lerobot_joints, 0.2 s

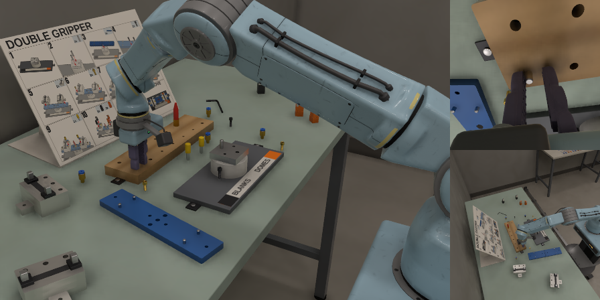R joints -7 64 -31 70 17 65 -48, 695 -94 37, 0 0 -100, 1 -100 0, 18. Torso joints 576. Base. Camera 94 651 549, 41 -79 -45, -88 -47 2
{"j1.pos": -7.0, "j2.pos": 63.6, "j3.pos": -31.2, "j4.pos": 70.4, "j5.pos": 17.1, "j6.pos": 64.7, "j7.pos": -47.6, "grip.pos": 25, "t1.pos": 576.2, "forward.pos": 0.0, "left.pos": 0.0, "turn_left.pos": 0.0}

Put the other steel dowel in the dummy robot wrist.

{"j1.pos": -7.0, "j2.pos": 63.6, "j3.pos": -31.2, "j4.pos": 70.4, "j5.pos": 17.1, "j6.pos": 64.7, "j7.pos": -47.6, "grip.pos": 0, "t1.pos": 576.2, "forward.pos": 0.0, "left.pos": 0.0, "turn_left.pos": 0.0}
